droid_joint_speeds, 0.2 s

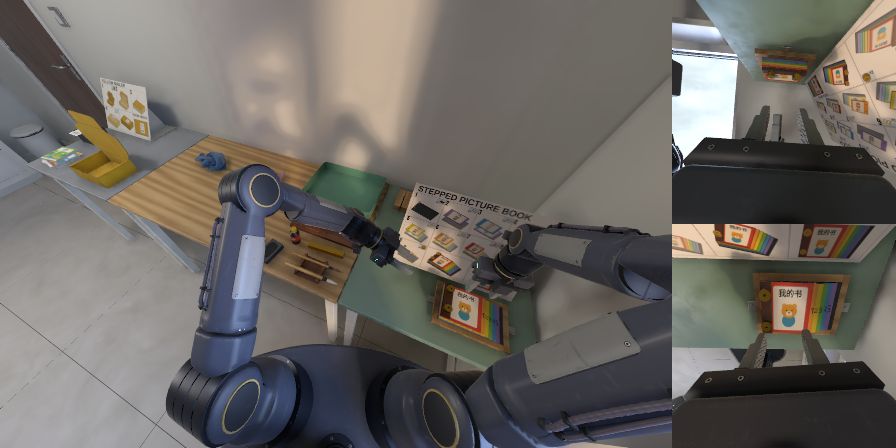R joints -8 10 -37 119 -17 45 -3, 331 -374 930, 0 0 -100, -24 -97 0, 50. L joints -15 62 13 89 48 45 56, 407 -194 918, -30 -83 -47, 94 -34 0, 40. Torso joints 509. Base. Head 4 50. Camera 50 4 1518, 64 5 -77, 7 -100 0

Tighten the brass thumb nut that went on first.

done
